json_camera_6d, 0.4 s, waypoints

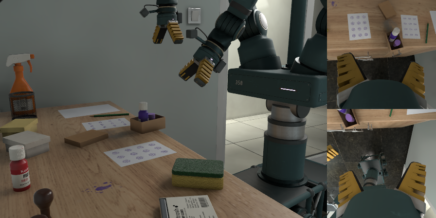R 14 -231 1041, 2 97 23, -56 -18 81, 87. L 75 -81 848, -59 81 1, -28 -22 94, 87. Camera 268, -2 -97 -23
{"right": {"position": [0.014, -0.231, 1.041], "rotation": [-0.829, 0.142, -0.541, -0.559, -0.181, 0.809], "gripper": 0.087}, "left": {"position": [0.075, -0.081, 0.848], "rotation": [-0.758, -0.551, -0.351, -0.275, -0.217, 0.936], "gripper": 0.087}}

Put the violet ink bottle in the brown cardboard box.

{"done": true}
